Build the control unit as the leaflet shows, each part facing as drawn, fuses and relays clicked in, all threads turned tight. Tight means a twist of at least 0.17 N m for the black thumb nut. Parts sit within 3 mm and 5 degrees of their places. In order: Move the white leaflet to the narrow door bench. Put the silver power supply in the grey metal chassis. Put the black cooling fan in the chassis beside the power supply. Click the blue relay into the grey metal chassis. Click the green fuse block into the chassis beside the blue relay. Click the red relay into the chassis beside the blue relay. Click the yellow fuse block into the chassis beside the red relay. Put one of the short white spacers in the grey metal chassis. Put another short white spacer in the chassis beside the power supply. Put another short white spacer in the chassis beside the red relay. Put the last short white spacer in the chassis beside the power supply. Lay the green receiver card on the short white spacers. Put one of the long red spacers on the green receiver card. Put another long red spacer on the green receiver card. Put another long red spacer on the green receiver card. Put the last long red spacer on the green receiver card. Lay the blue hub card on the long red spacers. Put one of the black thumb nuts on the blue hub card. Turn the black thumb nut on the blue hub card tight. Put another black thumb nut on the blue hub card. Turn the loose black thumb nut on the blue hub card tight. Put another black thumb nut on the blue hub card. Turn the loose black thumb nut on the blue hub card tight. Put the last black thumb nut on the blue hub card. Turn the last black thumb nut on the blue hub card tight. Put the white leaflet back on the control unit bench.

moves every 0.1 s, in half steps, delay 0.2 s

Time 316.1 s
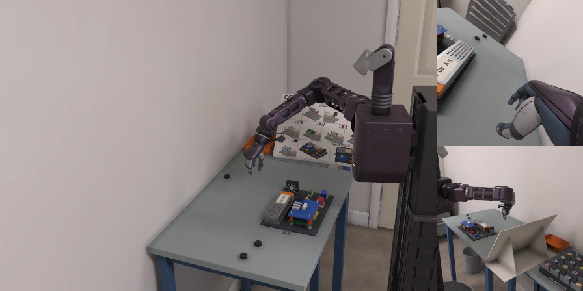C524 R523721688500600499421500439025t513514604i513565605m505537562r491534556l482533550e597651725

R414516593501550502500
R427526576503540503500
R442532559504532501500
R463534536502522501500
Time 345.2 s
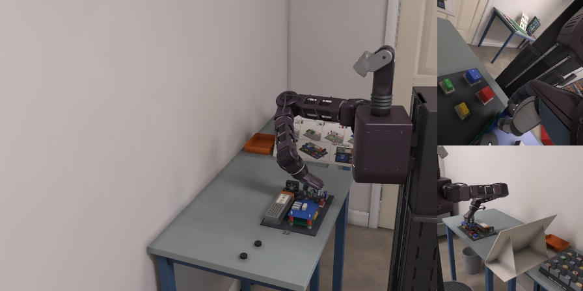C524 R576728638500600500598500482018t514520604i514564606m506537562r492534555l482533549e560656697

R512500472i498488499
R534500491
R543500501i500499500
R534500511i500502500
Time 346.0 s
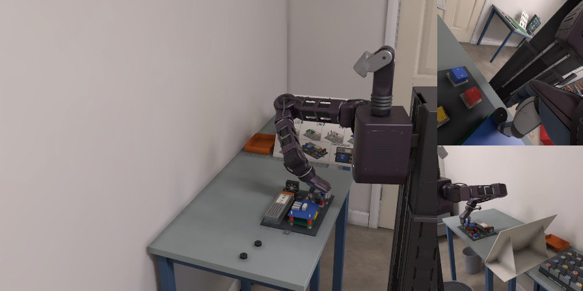C524 R581728633499600500598501482020t509515604i512559605m506537562r492534555l482533549e558657694

R488500528t513509501
R478500506t513511500
R477500477t504504500
R488500468502482499500t498500500
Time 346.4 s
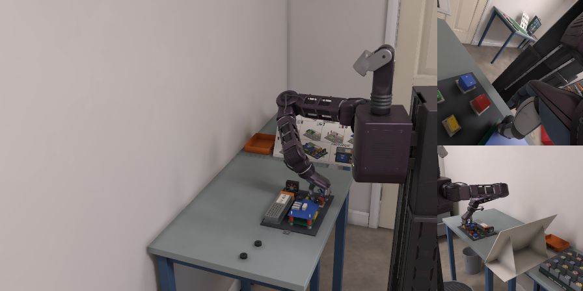C524 R582728639500600500598500482020t512516605i512560605m506537562r492534555l482533549e562656699

R496500478500450500500t496498500e461494439
R498502491500424500500
R501500496500414500500t497497500e452452402
R501500498500412500500e459452402
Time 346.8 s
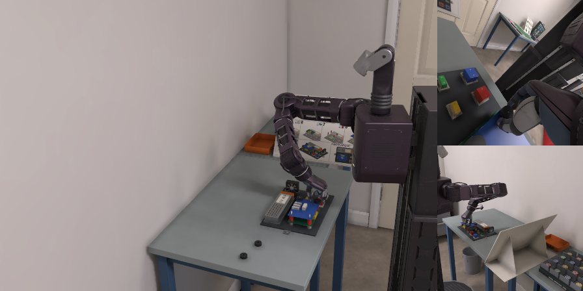C524 R578728636500600500600500496016t514520604i512560605m506537562r492534555l482533549e557656692

R501500498502412501500e468462406
R502500499500430500500e481478426
R502500499500462500500
hold
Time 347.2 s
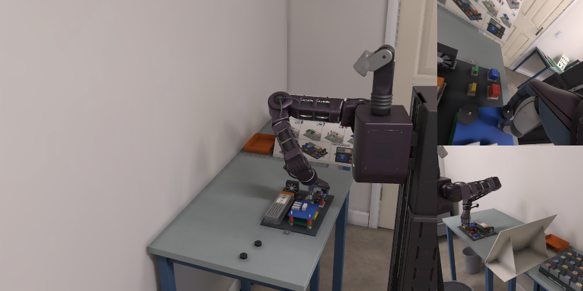C524 R578728635500600500585500553018t512518604i512560605m506537562r492534555l482533549e549648674

hold
Rt500505500i500495500
hold
Rt501506500i500495500
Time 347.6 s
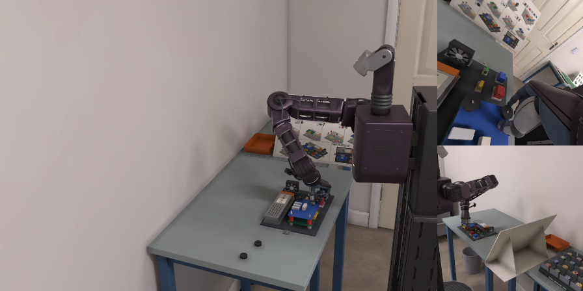C524 R579728635500600500575501566019t512518604i512560605m506537562r492534555l482533549e548646669

Rt501505500i500500499
Rt500505500
Rt501506498i501492498
R500502500t502519493i503478493m500499498r500500498l501500499
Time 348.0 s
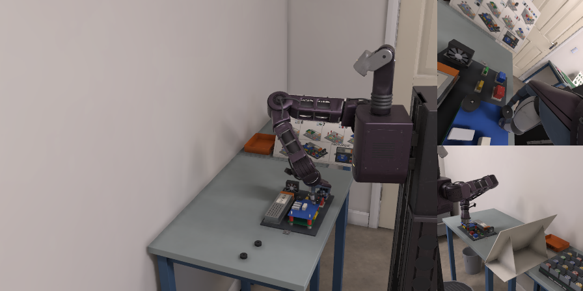C524 R579728635500600500575501566013t512522605i512558605m506537562r492534555l482533549e548646669

Rt504530486i506467485m500500497l501500498
R501500498502504501500t505533484i507466483r500500497
R501500498502524501500t506533484m500500497l501500498
R501500498500548500500r500500498l501500498
R501500498498560499500m500500497r500500498
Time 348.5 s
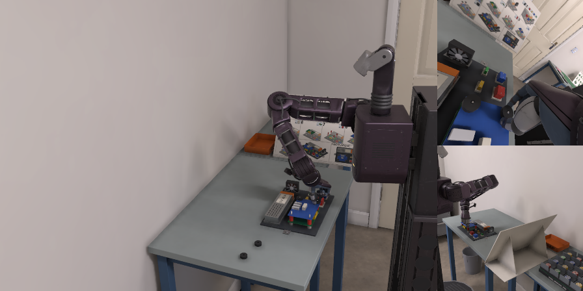C524 R579728636499600500576500566009t511525604i513555605m506537559r492534553l482533548e548647669

R501500498500562500500r500500498l500500498e517506550
R501500496500554500500
R501500496500544500500t510533484m500500498r500500498l500500498
R501500496500534500500
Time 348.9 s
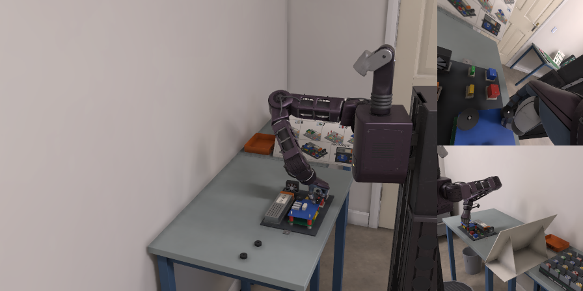C524 R579728636500600500594500535008t509525604i513554605m506537556r492534551l483533546e551648678

R501500496500528500500
R501500496500526500500m500501498r500501498l500501499e509496519
R499500498500524500500
R499500498500520500500
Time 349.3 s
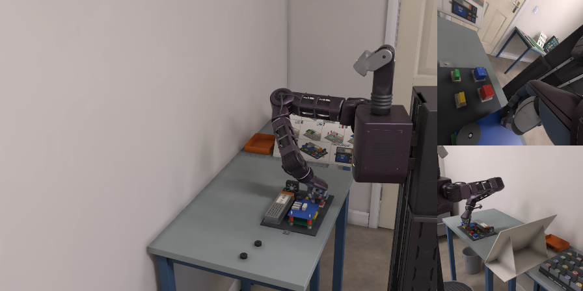C524 R579728636500600501600500510008t510525604i513554605m506537554r492534549l483533544e553648685

R499500498500514500500
R501500498500510500500t510533483r499501499l500501500
R501500498500508500500
R499500498499508502500
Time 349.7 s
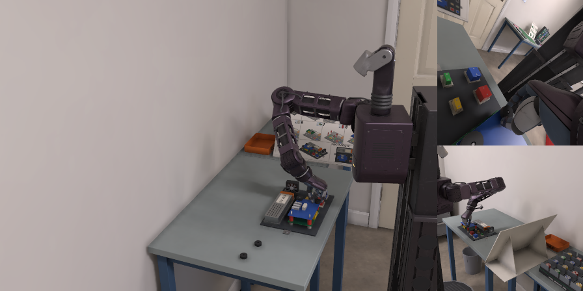C524 R579728636500600500600500496009t510525604i513555605m506538553r492535548l482534543e555648688

R501500498499510502500
R501500498500510500500
R501500498500510500500
R501500498500510500500
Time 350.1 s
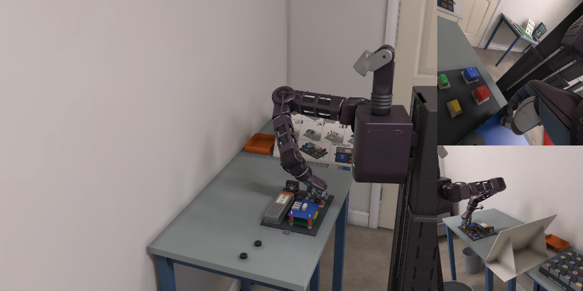C524 R579728636499600500600501491009t511525604i513555605m506538553r491535547l482535543e556648689

R501500498500510500500
R501500498500508500500
R501500498500510500500
R501500498500516500500
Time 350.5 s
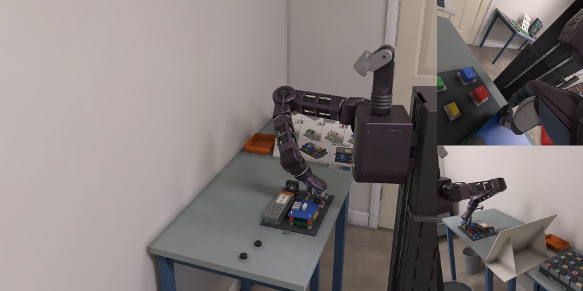C524 R579728635500600500599500485009t512525604i513555605m506538553r491535547l482535543e556648691

R500500500500522500500
R501500498500526500500
R501500498502526501500e519516530
R501500498502526501500
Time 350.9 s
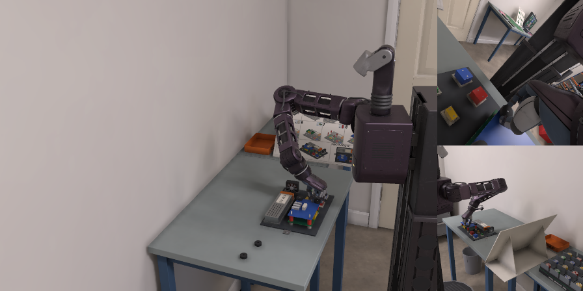C524 R578728635500600500597500475009t513525604i513555605m506538553r491535547l482535543e558649693

R501500498500526500500
R501500498500520500500
R501500498500514500500
R501500498500510500500
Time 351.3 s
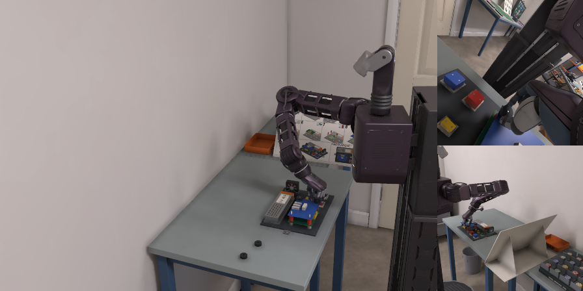C524 R579728635500600500591500459009t512525604i513555605m506538553r491535547l482535543e561651698

R501500498500510500500
R501500498500510500500
R501500498500510500500
R501500498500510500500
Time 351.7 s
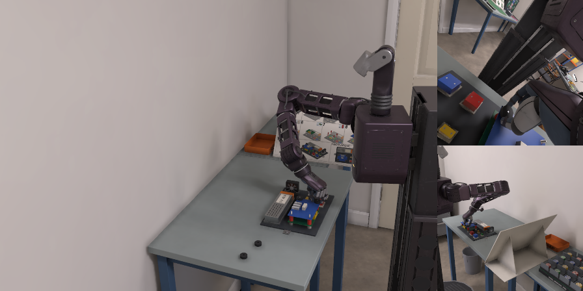C524 R579728636500600500587500452009t510525604i514555605m506538553r491535547l482535543e563651700

R501500498500510500500
R501500498499508502500
R501500498499508502500
R501500498500510500500t510533483i506468484r500501500
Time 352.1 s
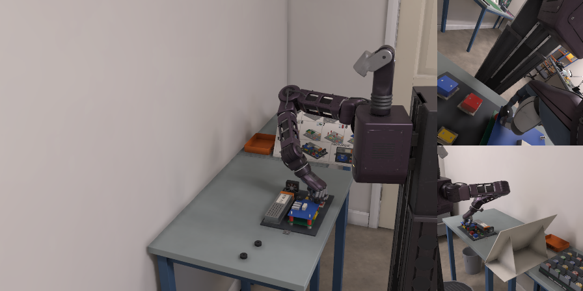C524 R579728636500600500584500446009t511525604i513555605m506538553r491535547l482535543e564651702

R501500498502512501500
R501500498502516501500e514514516
R501500498500522500500
R501500498500526500500
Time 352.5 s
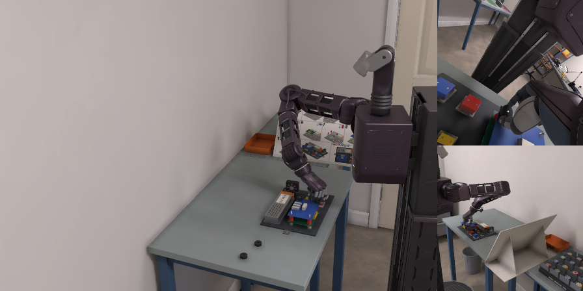C524 R578728635500600500581500441009t514525604i513555605m506538553r491536547l482535543e565651703

R501500498500526500500
R501500498500520500500
R501500498500492500500
hold
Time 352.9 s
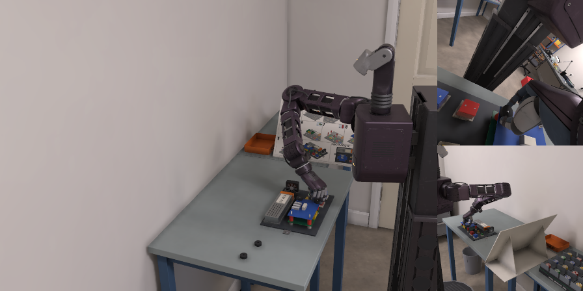C524 R579728635500600500571500430009t512525604i513555605m506538553r491536547l482535543e568653707

hold
hold
hold
R502500499500500500500
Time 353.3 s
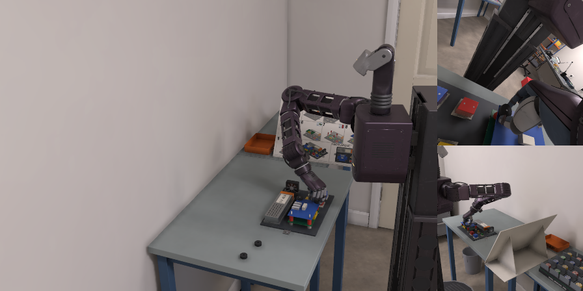C524 R578728635500600500573500432008t515525604i513555605m506538553r491536547l482535543e568653706

Rt506532484
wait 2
Rt503522491i504478491
Rt501506499i501495499
Rt500499500i500501500
Rt500497500i500503500
Rt501494500i500504500m500500501r500500501l500500501
Rt500495500i500505500m500499504r500498503l500500502
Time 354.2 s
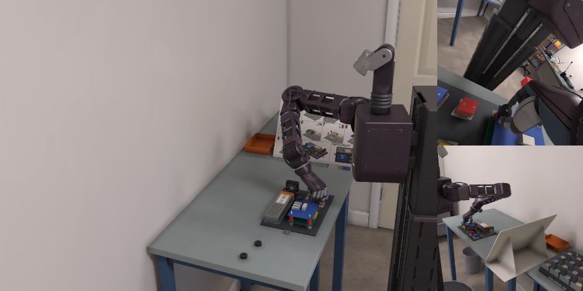C524 R578728635500600500573500432011t514523604i513556605m506538553r491536547l482535543e568653706

Rt499495500m500498506r500499503l500499502
Rt498497500i500501500m499499506r500498503l500498505
Rt498498500i500499500m499500505r500498503
Rt498499500m500500504r500498503
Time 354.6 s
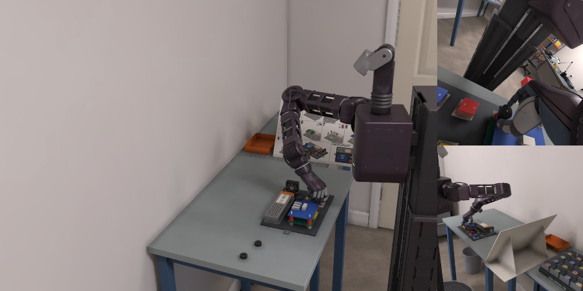C524 R578728635500600500573500432018t514518604i512561605m506537556r492535550l482534545e568653706

Rm500500502r500500502
Rm500500501r500500502l501500501
Rt499500501l501500501
Rt499501501r500500501
R501500498500492500500r500501501
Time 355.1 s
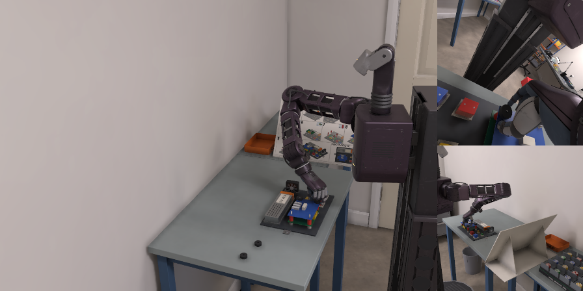C524 R578728635500600500573500432019t512517604i512561605m505536562r492533554l482533549e568653706

R502500501502480501500
R502500501502464499500t499501500
R502502499501448498500
R501500498501436498500t500501500e461500454
R501500498500430500500
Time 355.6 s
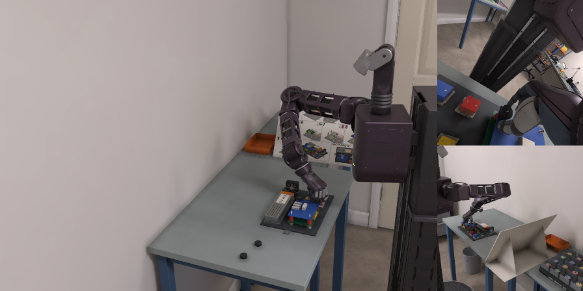C524 R579728636500600501581501442018t512518605i512561605m505536562r492534555l482533550e566654704

R501502498500430500500
R503500497500432500500t500500499
R501500498500444500500e470496450
R501500498501458498500
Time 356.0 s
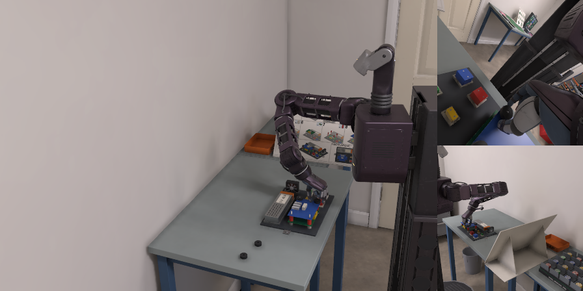C524 R579728636500600500599500483017t513519605i512561605m505536562r492534555l482533550e558654694

R501500498501476498500
R502500499500490500500
hold
R501500498
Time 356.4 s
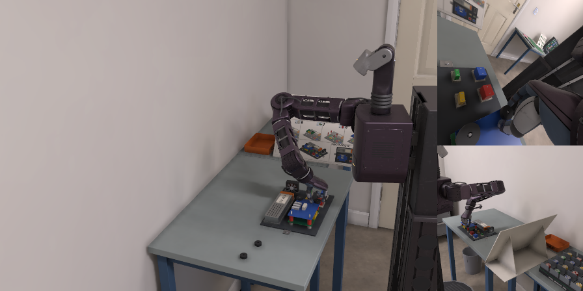C524 R579728635501600500599499514017t513519604i512561605m505536562r492534555l482533550e554654687

hold
Rt500504500i500495500
hold
Ri500495500
Rt500503500i500495500
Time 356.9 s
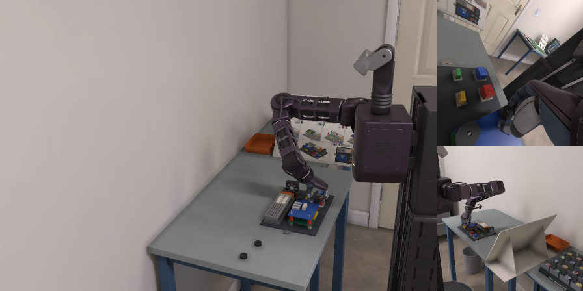C524 R579728636500600500599500515016t512519604i513560605m505536562r492534555l482533550e554654686

Ri500499500
Rt500501500i500497499
Rt502515496i503483494m500500499r500500499l500500499
Rt503527489i505471487m500500497r500500497l500500498
R501500498500506500500t504533484i506466482l501500498
R501500498500524500500m500500497l501500498
R501500498500538500500t505532484i505467482m500500497r500500498l501500498
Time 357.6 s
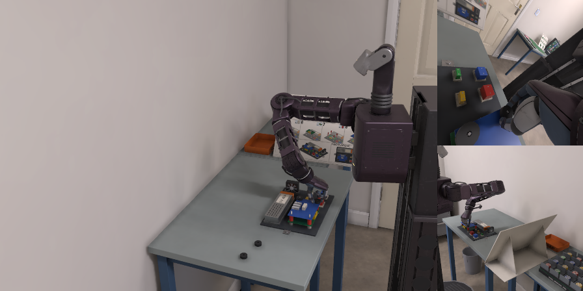C524 R579728635500600500599500515009t512524604i514554605m505536560r492534553l482533548e554654686

R501500498500536500500i505467482r500500498
R501498496500524500500t508532485m500500497r500500498l500500498
R501498496502518501500
R501500496502516501500t511532484m500500498r500500498l500500498
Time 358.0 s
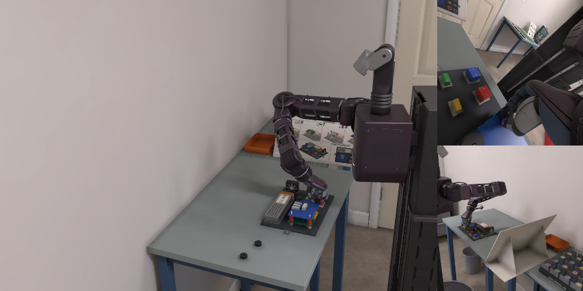C524 R579728636500600500600500493008t508525603i514554605m505536556r492534551l483533546e557654692

R499500496500516500500
R499500496499514502500t513533484m500501498r500501498l500501499e506492510
R499498496499512502500
hold
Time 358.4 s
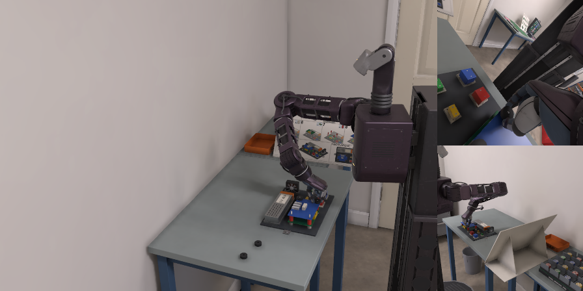C524 R579728636501600501599499483008t507525603i515553605m505536554r492533549l482533544e558655694

R499500496500506500500t515533484r500501499l500501499
R499500496500506500500
R499500496500506500500t516533483i505468483
R501500498500498500500
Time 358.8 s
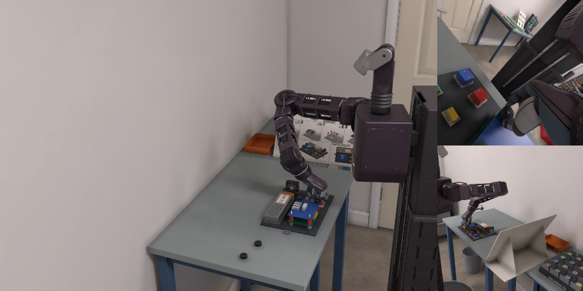C524 R579728636500600501598500478008t506525603i515553605m505537553r492535548l482534543e559654695

Rt517534483r499501499l500501500
hold
hold
Rt518535482i505469484
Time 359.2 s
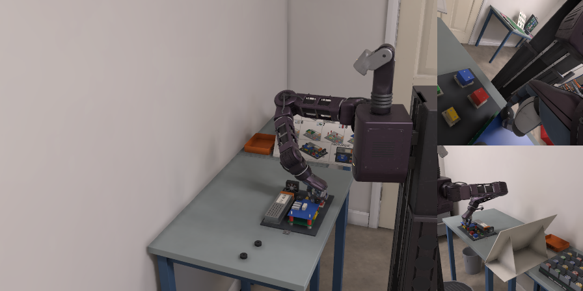C524 R579728636501600501598499479009t507524603i514553605m505537553r492536547l482535543e559654695

Rt512522492i502480492
Rt502504499i500496499
Rt500498500i501501500
Rt499496500i501503500
Rt501493500i501505500m500500502r500499501l500499501
Rt504494501i499506500m500500505l500500502
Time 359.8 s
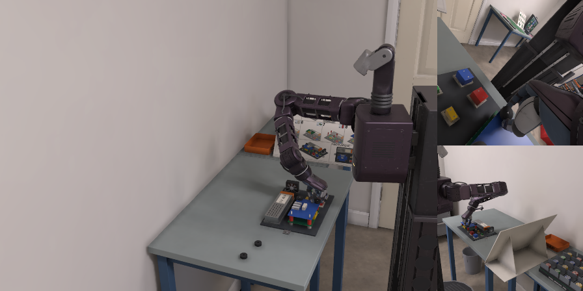C524 R579728636501600501598500479011t507523603i513555605m505537553r491536547l482535543e559654695

Rt506496501i499504500r500500504l500499503
Rt507498501i499500500m500500505r500499503l501498505
Rt506500501m500500505r500499506
Rt505501501m500499504l500500502
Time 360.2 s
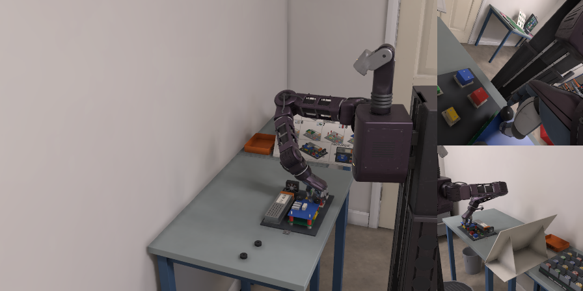C524 R579728636500600501598500479020t509517604i513561605m505537557r491535549l481535545e559654695

Rm500500502r500500504l500500501
Rt503502500m500500501l500500501
Rt502502500
R501500498t501498500i500504500
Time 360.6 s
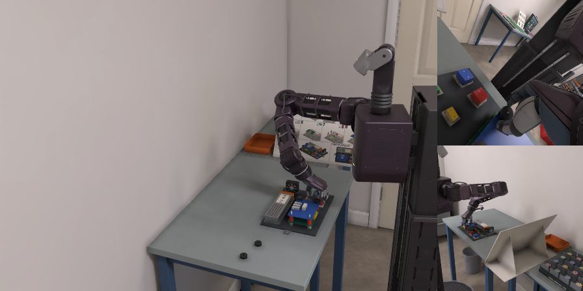C524 R579728636500600501598500479019t515517605i513560605m505537562r491534555l482533549e559654695

R501486498500502500500t500496500i499505500l501500501
R499466496500506500500t500495499i500504500
R471454476500516500500t498497500i500502500
R438454452500528500500t498499500
R409470432500540500500e477484463
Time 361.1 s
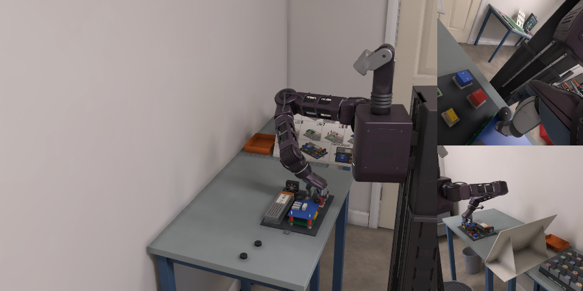C524 R578725636500600501597500477024t515514605i513564605m505537562r491534556l482533550e560652696

R395490421500548500500t499501500
R390504416499554502500
R390510416499558502500
R390512418499560502500e473516441
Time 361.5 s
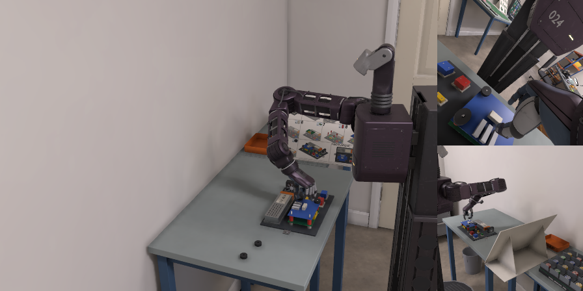C524 R563719624501600501589500454025t513513605i513565605m505537562r491534556l482533550e556649690

R390512418499560502500e473516439
R392514419499556504500e475516433
R397518422499552502500
R411528432499542502500
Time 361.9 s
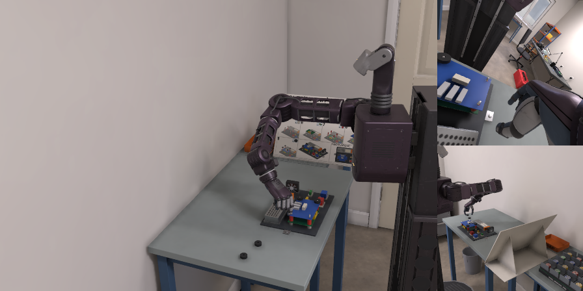C524 R541721608501600501564500423025t513513605i513565605m505537562r491534556l482533550e550653678

R430534446499534502500
R456538465499522504500
R476534481499514504500
R491524494
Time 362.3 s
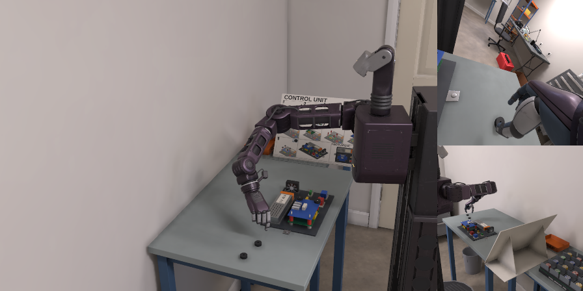C524 R523725595501600500539500408025t513513605i513565605m505537562r491534556l482533550e547659665

R499512498
hold
hold
R503508497e500498494
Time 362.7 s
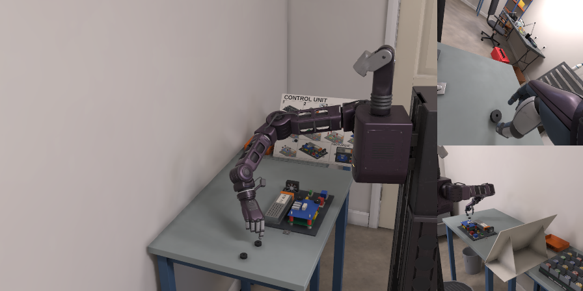C524 R520730592500600500533500406025t513513605i513565605m505537562r491534556l482533550e547663662

R503520497
R503536497
R503546497
R503540497
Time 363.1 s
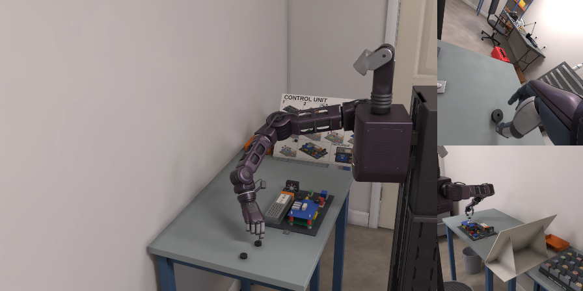C524 R520733592499600500533500406025t513513605i513565605m505537562r491534556l482533550e547663661

R502528499
hold
hold
hold
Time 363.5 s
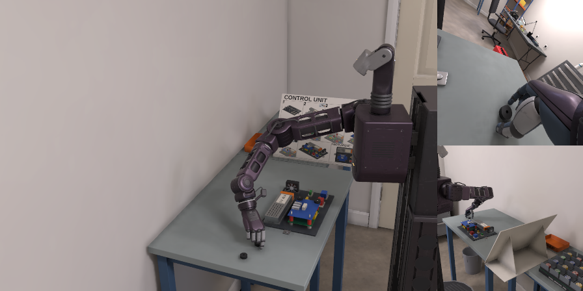C524 R520740592500600500533500406025t513513605i513565605m505537562r491534556l482533550e548669659

hold
Rt500505500i500495500
hold
Rt500505500i500495500
Rt500505500i500494500
Rt500505500
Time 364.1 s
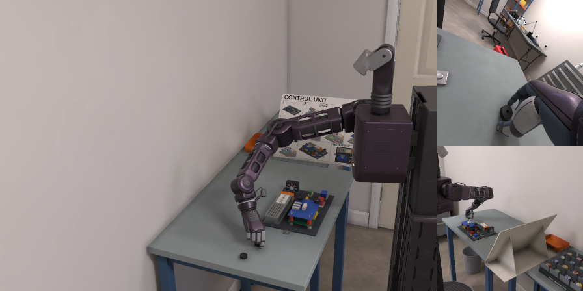C524 R520740592499600500533500406020t513517605i513561606m505537562r491534556l482533550e548669659

Rt500505500i500494500
Rt500505500i500494500
Rt500501499i500498499
Rt500506498i501494498r500500499l500500499
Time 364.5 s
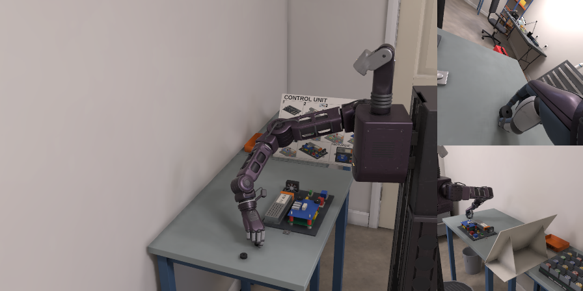C524 R520740592499600500533500406012t513522605i513556606m505537562r491534556l482533550e548669659

Rt500511497i501490497m500500497r500500497l500500498
R502498499t501513496i502488496
R504482501501498498500l501500498
R511462507501494498500m500500497r500500498l501500498
